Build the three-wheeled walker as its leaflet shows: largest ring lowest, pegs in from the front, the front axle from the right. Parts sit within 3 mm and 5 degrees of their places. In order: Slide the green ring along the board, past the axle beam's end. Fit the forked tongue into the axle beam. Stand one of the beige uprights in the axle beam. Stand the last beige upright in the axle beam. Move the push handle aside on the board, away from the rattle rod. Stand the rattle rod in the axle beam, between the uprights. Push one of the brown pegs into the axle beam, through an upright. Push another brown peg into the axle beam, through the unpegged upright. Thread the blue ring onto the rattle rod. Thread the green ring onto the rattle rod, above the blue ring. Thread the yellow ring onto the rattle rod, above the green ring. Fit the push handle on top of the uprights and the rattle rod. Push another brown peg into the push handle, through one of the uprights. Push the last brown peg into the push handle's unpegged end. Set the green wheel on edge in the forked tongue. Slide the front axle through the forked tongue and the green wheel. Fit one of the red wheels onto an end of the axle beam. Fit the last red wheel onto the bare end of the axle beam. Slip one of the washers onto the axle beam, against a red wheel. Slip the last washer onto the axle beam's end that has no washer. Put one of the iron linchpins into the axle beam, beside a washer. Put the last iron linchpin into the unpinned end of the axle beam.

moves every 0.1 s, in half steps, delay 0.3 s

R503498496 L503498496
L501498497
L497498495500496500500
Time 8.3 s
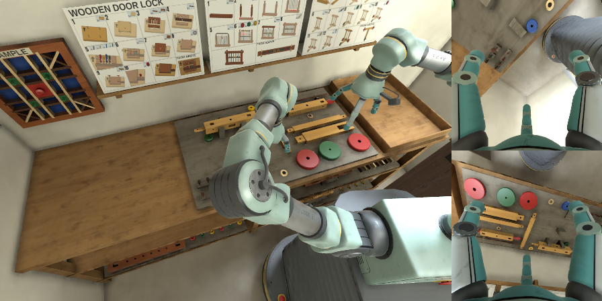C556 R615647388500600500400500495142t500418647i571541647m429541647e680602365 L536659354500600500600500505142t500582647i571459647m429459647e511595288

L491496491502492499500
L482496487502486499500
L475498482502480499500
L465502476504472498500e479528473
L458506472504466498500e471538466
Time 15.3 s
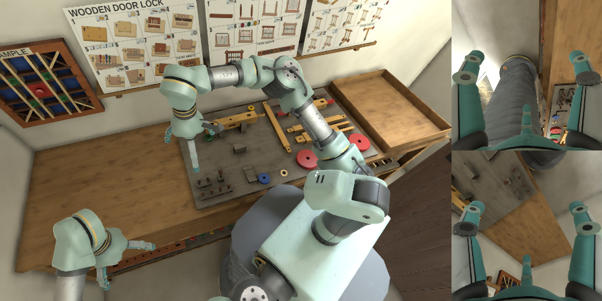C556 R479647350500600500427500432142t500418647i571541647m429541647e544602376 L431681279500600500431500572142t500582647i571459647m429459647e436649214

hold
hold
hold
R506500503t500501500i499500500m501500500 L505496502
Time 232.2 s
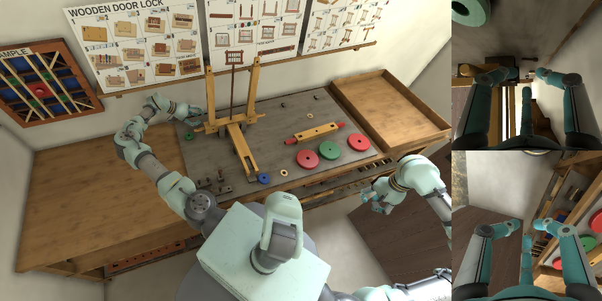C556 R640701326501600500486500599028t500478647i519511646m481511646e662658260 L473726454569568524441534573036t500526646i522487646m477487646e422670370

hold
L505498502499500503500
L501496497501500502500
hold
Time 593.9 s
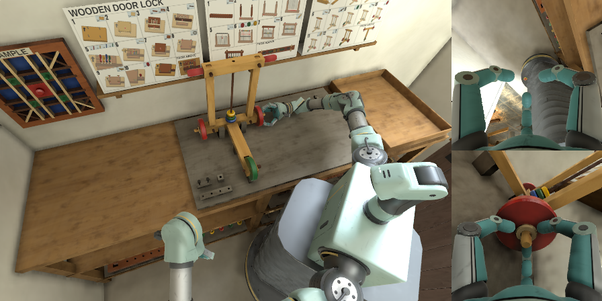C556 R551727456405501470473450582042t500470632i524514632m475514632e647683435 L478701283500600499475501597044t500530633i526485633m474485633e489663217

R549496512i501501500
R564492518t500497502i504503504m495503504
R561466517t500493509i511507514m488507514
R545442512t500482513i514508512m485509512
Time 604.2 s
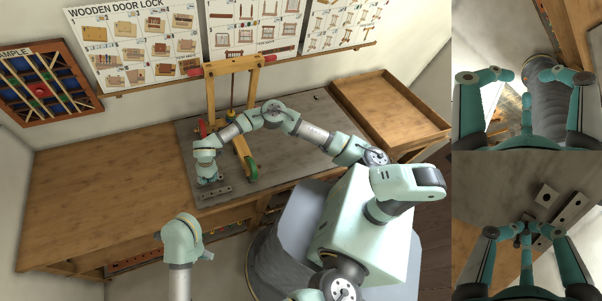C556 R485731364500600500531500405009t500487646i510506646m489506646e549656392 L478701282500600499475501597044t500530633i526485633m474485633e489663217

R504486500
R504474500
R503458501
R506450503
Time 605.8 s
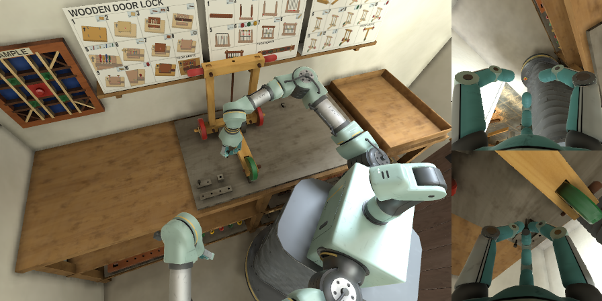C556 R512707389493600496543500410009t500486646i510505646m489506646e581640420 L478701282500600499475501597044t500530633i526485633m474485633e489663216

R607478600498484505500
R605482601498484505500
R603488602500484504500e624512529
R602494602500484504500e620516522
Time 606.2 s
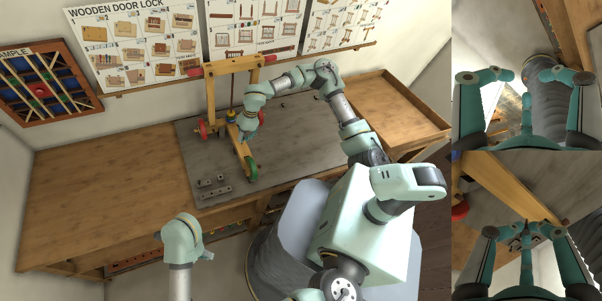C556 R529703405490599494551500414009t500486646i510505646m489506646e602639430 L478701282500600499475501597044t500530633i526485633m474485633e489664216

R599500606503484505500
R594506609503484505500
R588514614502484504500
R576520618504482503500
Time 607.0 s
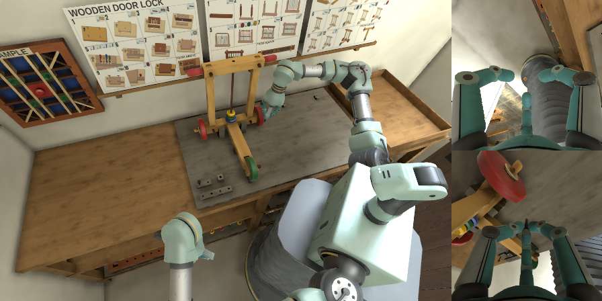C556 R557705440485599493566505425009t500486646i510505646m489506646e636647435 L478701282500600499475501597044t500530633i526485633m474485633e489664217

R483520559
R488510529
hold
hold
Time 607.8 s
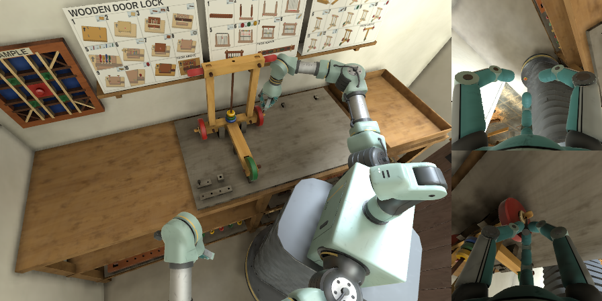C556 R556711458487599496573507432009t500486646i510505646m489506646e631649436 L478701282500600499475501597044t500530633i526485633m474485633e489663217

R500496496
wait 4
R499500498
R496504497
R496508497
R498508496
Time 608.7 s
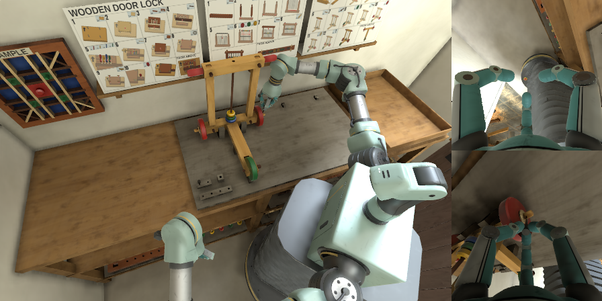C556 R556711457487599496573507432009t500486646i510505646m489506646e631649436 L478701282500600499475501597044t500530633i526485633m474485633e489663217

R498510496
R501510497
R501510497
R501510497
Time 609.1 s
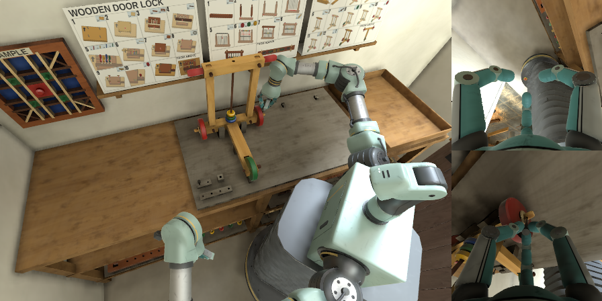C556 R555713457487599496573507432009t500486646i510505646m489506646e630650436 L478701282500600499475501597044t500530633i526485633m474485633e489663217

hold
hold
hold
hold
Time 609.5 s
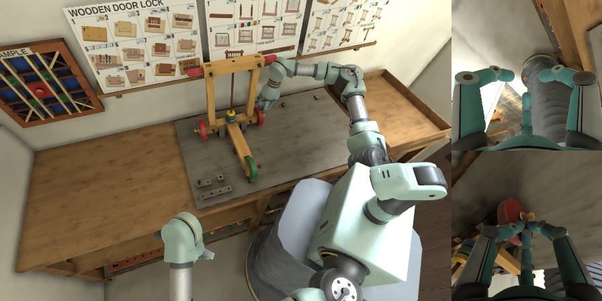C556 R555715457487599496573507432009t500487646i510505646m489506646e630651436 L478701282500600499475501597044t500530633i526485633m474485633e489663217

hold
Rt500505498i494496497m506496497
Rt500499500i499500500m500499500
Rt500498500i501501500m499501500
Rt500498500i502501500m497501500
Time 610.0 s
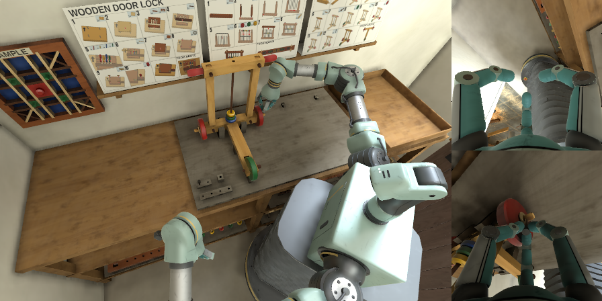C556 R555715457487599496573507432009t500486646i510505646m489506646e630651436 L478701282500600499475501597044t500530633i526485633m474485633e489663217

Rt500497500i503502500m496502500
Ri502501500
Ri501501499
Rt500501499m496501500
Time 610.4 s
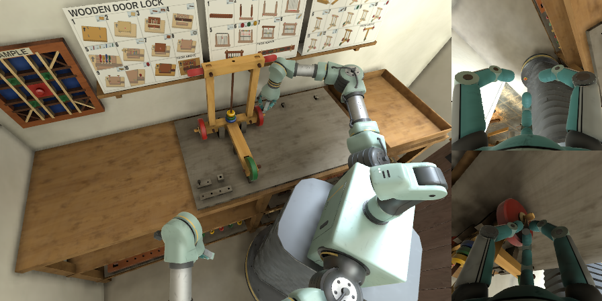C556 R555715457487599496573507432013t500484646i513507647m489507646e630651436 L478701283500600499475501597044t500530633i526485633m474485633e489663217

Rt500501500
Rt500501500
Rm497500501
hold
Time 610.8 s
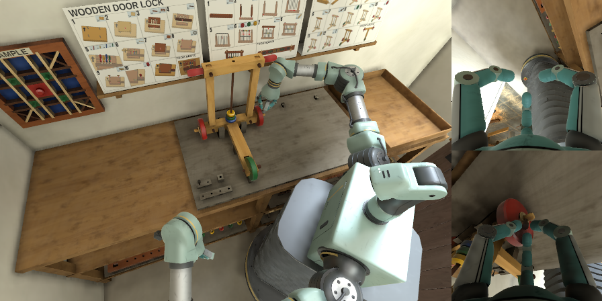C556 R555715457487599496573507432017t500482646i514508646m486509645e630651436 L478701282500600499475501597044t500530633i526485633m474485633e489663217

R505492497m497500502
R511484494
R523470492m497499501
R535456489m499499500
R539450488t500499500i502501500e533482494
R533456489m501501500e526480493
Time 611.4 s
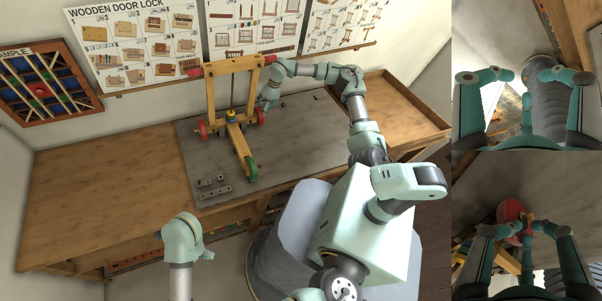C556 R556714457487599496573507432018t500483646i514508646m484509647e632651436 L478701283500600499475501597044t500530633i526485633m474485633e489663217

R523470492i502501501e513484495
Rt500499501e504494498
R505492497
hold
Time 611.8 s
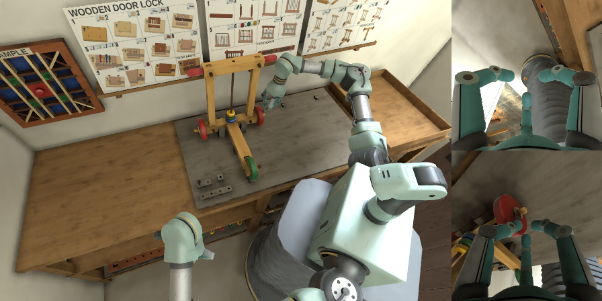C556 R561707456486599496573507432020t500482646i515509646m483509647e637648435 L478701282499600499475501597044t500530633i526485633m474485633e489663217

hold
hold
hold
hold
R507488467502496499500t500501500i499500500
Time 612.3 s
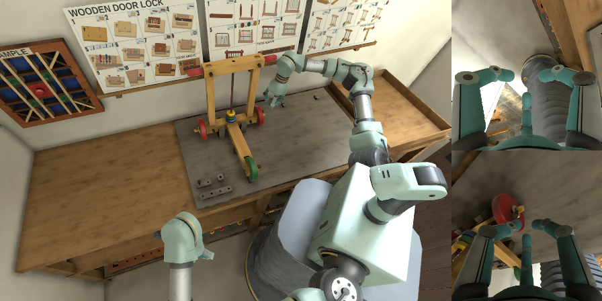C556 R562706455487599496573507432021t500481647i516509647m484509647e638648435 L478701282500600499475501597044t500530633i526485633m474485633e489663217

R510478434503490496500
R505472398504486495500
R496472380503482494500
R483478369503480489500
R473482367504478486500
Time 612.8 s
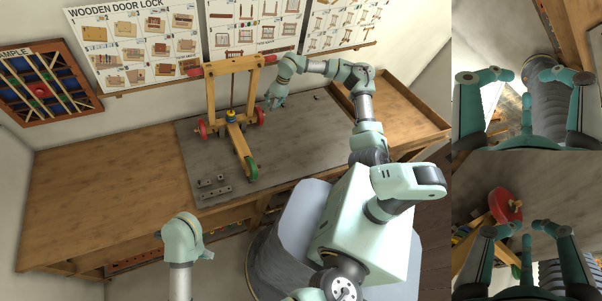C556 R563704448488599496576507435020t500482647i516509647m484509647e640647435 L478701283500600499475501597044t500530633i526485633m474485633e489663217

R476488373505480484500e433456493
R482492385508480485500
R491494419505486488500
hold
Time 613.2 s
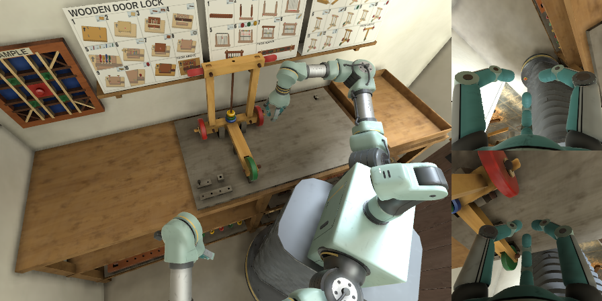C556 R560701427495600498583503444020t500482647i515509647m484509647e633642434 L478701282500600499475501597044t500530633i526485633m474485633e489663217

hold
hold
hold
hold
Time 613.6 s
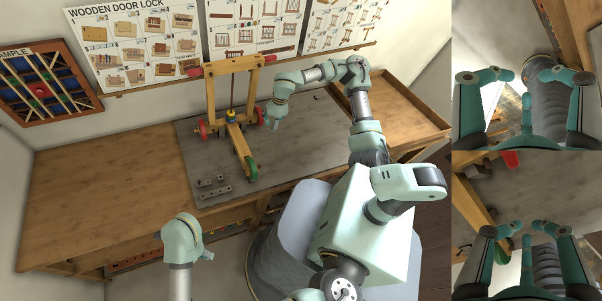C556 R559701417500600501586500449020t500482647i515509647m484509647e628638433 L478701282500600499475501597044t500530633i526485633m474485633e489663217

Lt500502502i502499502m499499502
Lt500512509i511494509m489494509
Lt500531515i527484515m473484515
Lt500542511i536479511m464479511
Lt500536504i531482504m469482504
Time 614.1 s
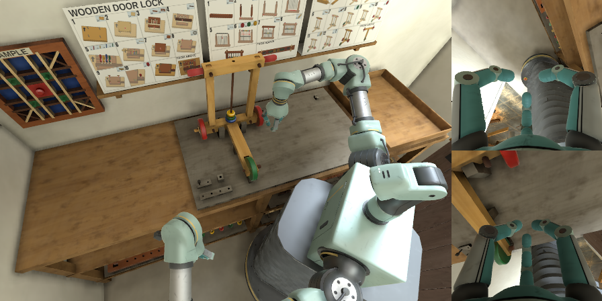C556 R559701417500600500586500449020t500482647i515509647m484509647e628638433 L478701282500600499475501597047t500531634i528484634m473484635e489663217

Lt500521499i519489499m481489499
Lm492495498
Lt500503499
hold
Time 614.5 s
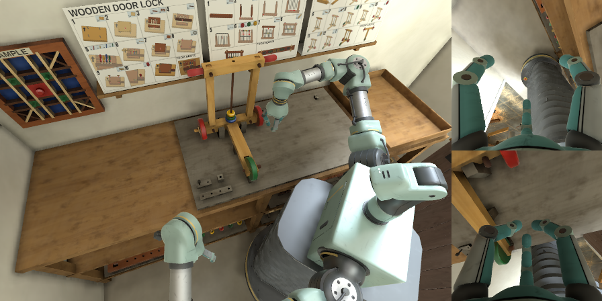C556 R559701417500600500586500449020t500482647i515509647m484509647e628638433 L478701282500600499475501597137t500577648i566462648m434462648e489663217

L500498500t500488500i493504500m507504500
L497500504t500487500i489506500m510506500
L494502510500502500500t500489499m509506499
L487506518t500494499i492505499m509505499
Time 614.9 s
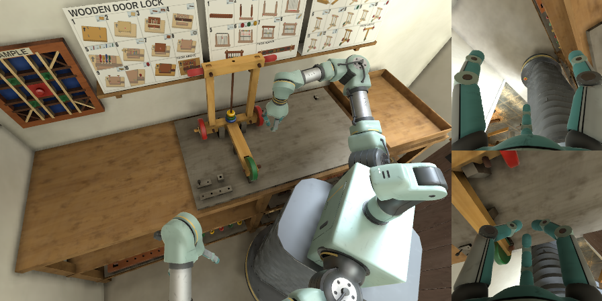C556 R559701417500600500586500449020t500482647i515509647m484509647e628638433 L478701282500600499475501597142t500581647i571459647m430459647e489663217

L481510528502504499500t500495500i492505500m509506500
L472514537503506501500t500495500i491506499m510506500
L471516543503508501500t500495500i491506500m511506500
L468516546503508501500t500494500i490506500m510506500
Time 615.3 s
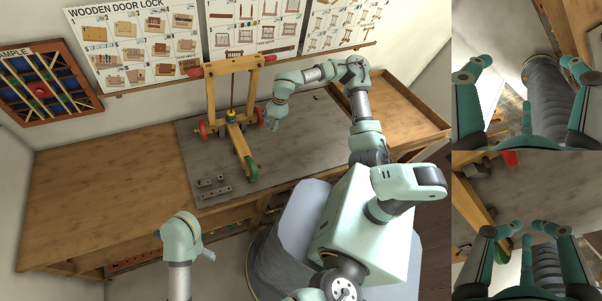C556 R559701417500600500586500449020t500482647i515509647m484509647e628638433 L476702284500600499476501597116t500566646i558467647m443467646e488664219

L470516550503508501500t500493500i489506500m510506500
L473516552503510501500t500492500i490506500m510506500
L480516556503510501500t500491500i490506500m510506500
L485514558503512501500t500491500i489506500m510506500
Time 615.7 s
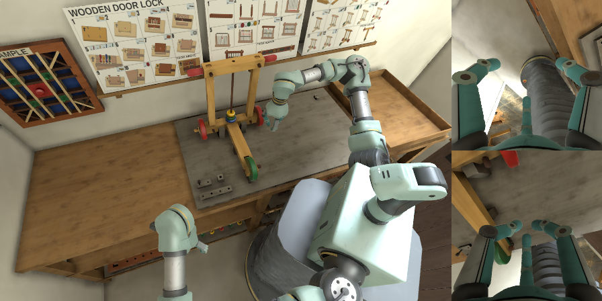C556 R559701418500600500586500449020t500482647i515509647m484509647e628638433 L471705291500600500480500598093t500559647i546474647m456474647e485665226

L491512559503512501500t500491500i489506500m511506500
L496510561501514502500t500488500i489506500m511506500
L502510560501514502500t500488500i489506500m511506500
L509508561500514500500t500488500i489506500m511506500
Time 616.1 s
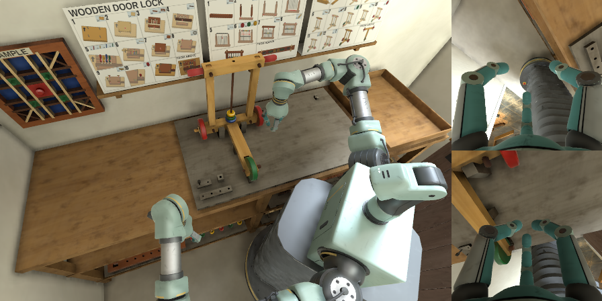C556 R559701418500600500586500449020t500482647i515509647m484509647e628638433 L468707300500600502486498599066t500548647i533481647m468482647e483666234

L516508560502512499500t500488500i495503500m505503500
L520506559502512499500t500488500i495503500m504503500
L522506559503512501500t500488500
L524506558501512502500t500494498i489506496m511506496e495510559
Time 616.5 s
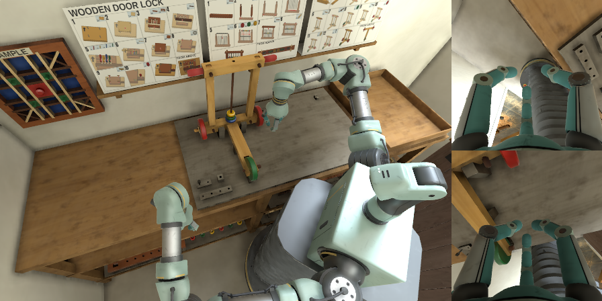C556 R559701418500600500586500449020t500482647i515509647m484509647e628638433 L468709310500600502493498600036t500533647i521488647m480489647e482666243

L524506558501512502500t500497500i498501500m501500500e499512562
L525506559500512500500t500499500
L522506559500512500500t500499501
L522508559500512500500i502499500
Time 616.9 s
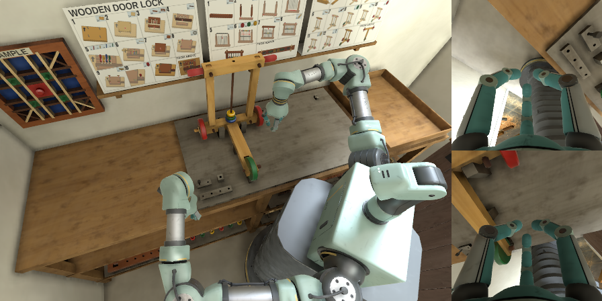C556 R559701418500600500586500449020t500482647i515509647m484509647e628638433 L471711320500600502500498600018t500520646i513492645m487493645e481668252

L519508558500510500500
L517508559500510500500
L516510560500510500500
L512510561499510503500
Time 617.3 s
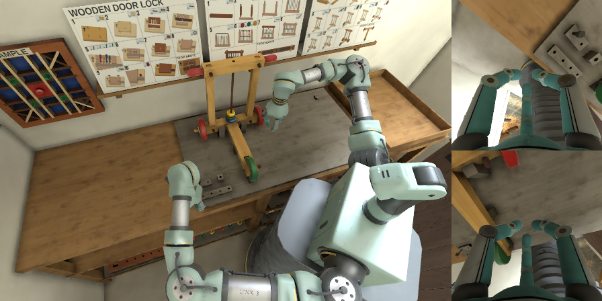C556 R559701418500600500586500449020t500482647i515509647m484509647e628638433 L474712330500600502506498600022t500519647i516491647m484491647e481668261

L509512561499508503500
L507512560499508503500
L504514559500508500500
L501514558500508500500
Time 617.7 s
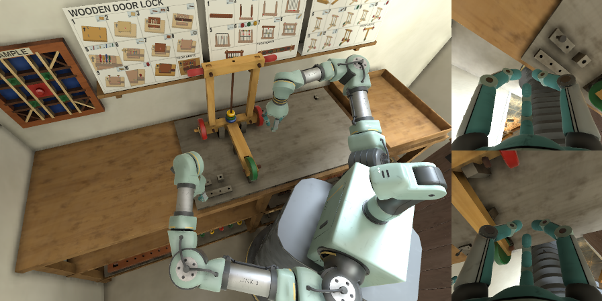C556 R559701418500600500586500449020t500482647i515509647m484509647e628638433 L476714340500600501512499599022t500519647i516490646m484490647e483668271

L499514557500508500500
L498514556500508500500
L498512551
L498510544500506500500
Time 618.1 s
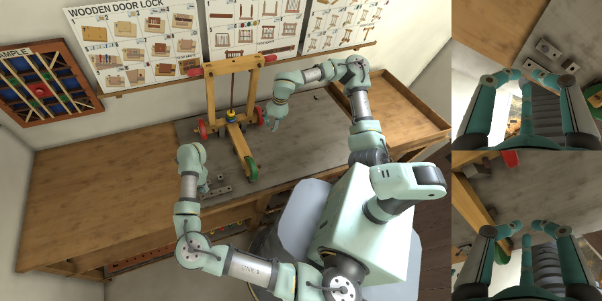C556 R559701418500600500586500449020t500482647i515509647m484509647e628638433 L477717350500600501516499599022t500519647i516490646m484490647e485668281

L497508533
L499506523
L499502512
L500500504
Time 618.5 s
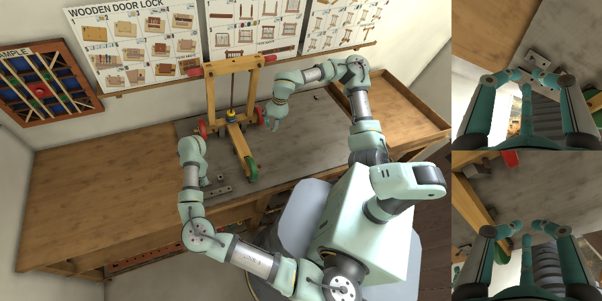C556 R559701418500600500586500449020t500482647i515509647m484509647e628638433 L476719358501600500520500598022t500519647i516490646m484490647e488668289

hold
hold
R501496497
hold
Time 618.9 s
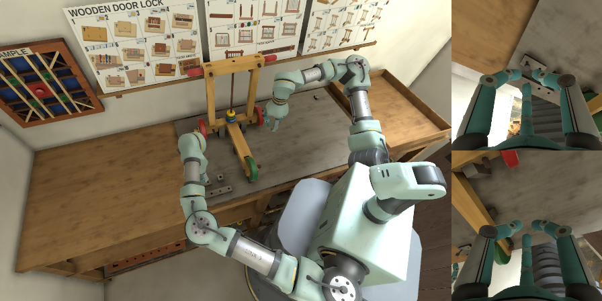C556 R559701418500600500586500449020t500482647i515509647m484509647e628638433 L476720361500600500520500598022t500519647i516490646m484490647e489668292

hold
hold
L502496495
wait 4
L501514497
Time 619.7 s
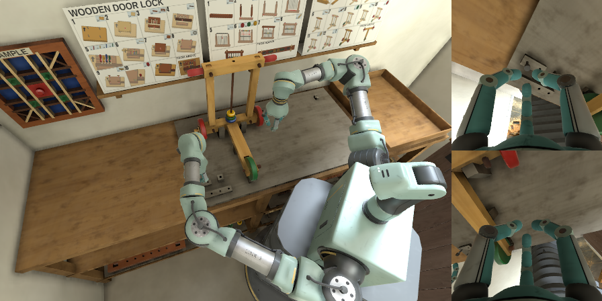C556 R559701418500600500586500449020t500482647i515509647m484509647e628638433 L476720361500600500520500598022t500519647i516490646m484490647e489668291

L501532497501502502500e503532505
L501550497
L501554497
L501546497
L503536496
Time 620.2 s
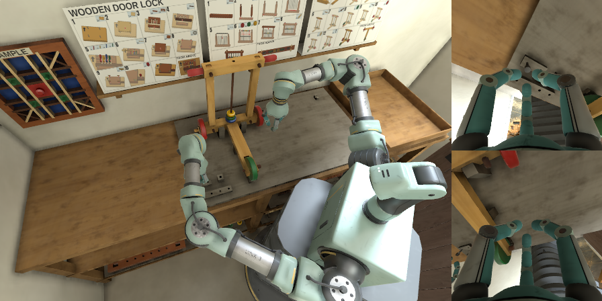C556 R559701418500600500586500449020t500482647i515509647m484509647e628638433 L476724361500600500521500598022t500519647i516490646m484490647e489672291

hold
hold
L501500497
Lt500496500i497502500m504502500
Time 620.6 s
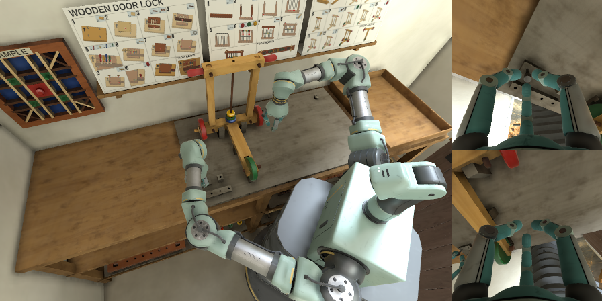C556 R559701418500600500586500449020t500482647i515509647m484509647e628638433 L476731361500600500521500598022t500519647i516490646m484490647e489677291

Lt500495500i496502500m505503500
Lt500495500i496502500m505503500
Lt500495500i496502500m505503500
Lt500495500i496502500m505503500
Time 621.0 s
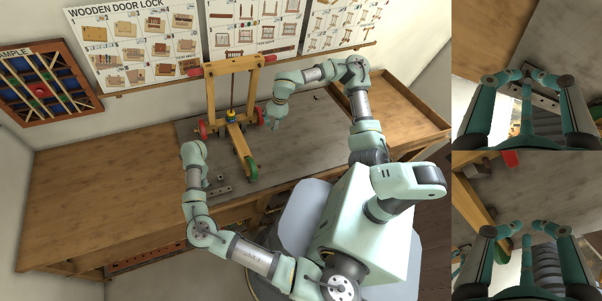C556 R559701418500600500586500449020t500482647i515509647m484509647e628638433 L476731361500600500521500598016t500516647i514492647m486492647e490677291

Lt500499499i499501499m502501498
Lt500495497i494504496m507504495
Lt500491495i489507493m512507492
Lt500489494i486508492m514508491
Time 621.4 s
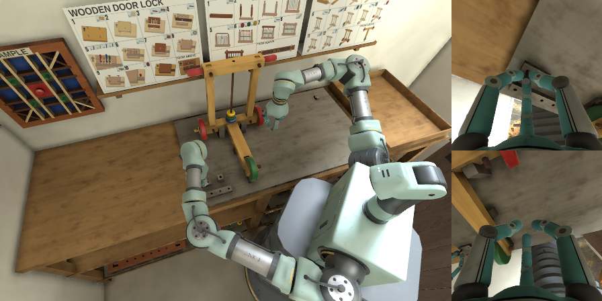C556 R559701418500600500586500449020t500482647i515509647m484509647e628638433 L476731361500600500521500598011t500513647i513493647m489493648e490677291

Lm513508492
hold
hold
L501488497t500490495
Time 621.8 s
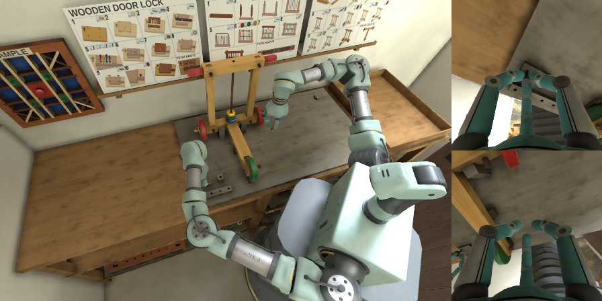C556 R559701418500600500586500449020t500482647i515509647m484509647e628638433 L476731361500600500521500598008t500512646i511493646m490494646e490677291

L501476497
L501464497
L503454496
L505448493
L508440485499502503500
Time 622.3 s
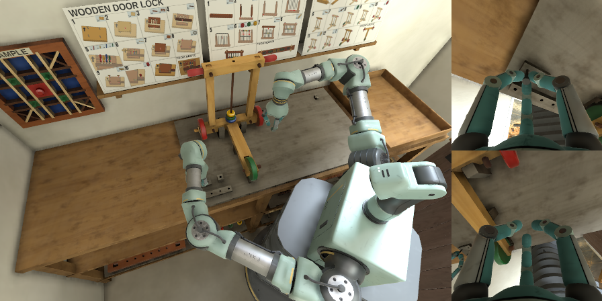C556 R559701418500600500586500449020t500482647i515509647m484509647e628638433 L476730361500600500521500598008t500512646i511493646m490494646e489675291

L517426468500506504500
L528412451499508507500
L539400441500508504500e482446449
L545396440e487444457
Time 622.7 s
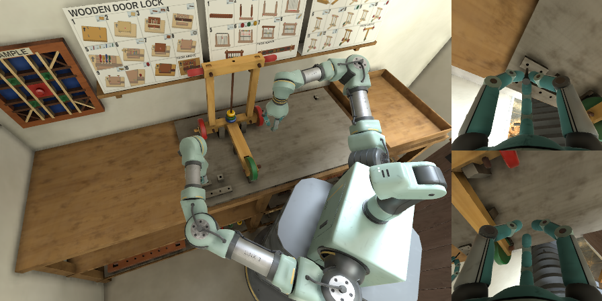C556 R559701418500600500586500449020t500482647i515509647m484509647e628638433 L477722360499600500522500598008t500512646i511493646m490494646e488669289

L556408443500498496500
L561428448498490492500
L547456461
L529476478
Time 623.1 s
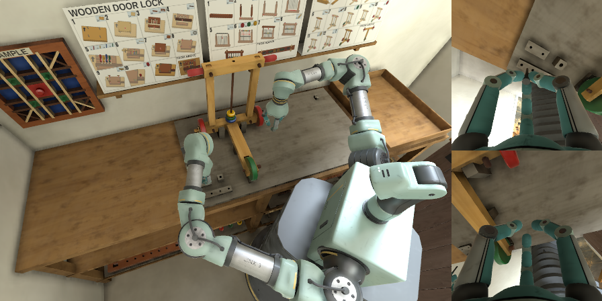C556 R559701418500600500586500449020t500482647i515509647m484509647e628638433 L482706351496600501526500597008t500512646i511493646m490494646e486660281

hold
hold
hold
hold
